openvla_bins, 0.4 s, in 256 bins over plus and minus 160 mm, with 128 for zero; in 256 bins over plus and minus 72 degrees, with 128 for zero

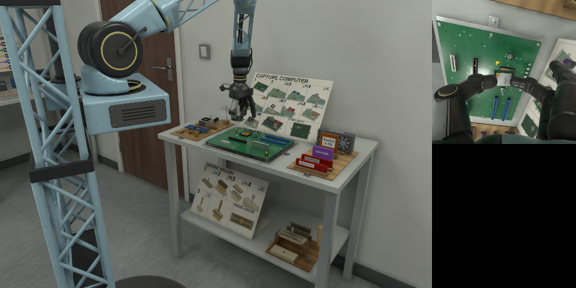R 111 -120 1546, 1 93 38, 51 -33 79, 22, tips 0 -24 158, 30 95 176, 0 21 161, -30 95 176. Base. Camera 570, -2 -93 -38

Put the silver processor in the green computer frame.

145 163 137 128 138 132 12 128 128 128 128 128 128 128 128 128 128 128 128 128 128 128
